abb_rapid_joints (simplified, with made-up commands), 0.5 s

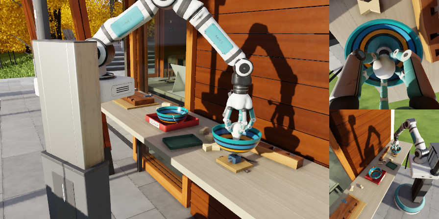R joints 62 46 91 0 44 39, 338 -518 170, 0 0 -100, -18 -98 0, 49, tips 0 -33 146, 31 -10 147, 19 26 147, -19 26 147, -31 -10 146. Torso joints 862. Base. Camera -668 -878 547, 78 57 -28, 59 -81 1
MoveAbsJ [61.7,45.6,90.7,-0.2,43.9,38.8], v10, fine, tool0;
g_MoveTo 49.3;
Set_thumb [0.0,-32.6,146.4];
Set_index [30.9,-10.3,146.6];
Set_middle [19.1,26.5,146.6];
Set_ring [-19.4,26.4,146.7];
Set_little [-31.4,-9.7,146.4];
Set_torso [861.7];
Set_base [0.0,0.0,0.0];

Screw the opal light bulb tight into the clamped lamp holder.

MoveAbsJ [61.8,45.7,90.6,0.2,44.1,98.9], v10, fine, tool0;
g_MoveTo 34.8;
Set_thumb [0.0,-21.2,142.0];
Set_index [15.3,-4.9,139.7];
Set_middle [9.4,13.3,139.8];
Set_ring [-9.6,13.0,140.4];
Set_little [-16.4,-6.7,140.4];
Set_base [-0.1,0.2,0.0];
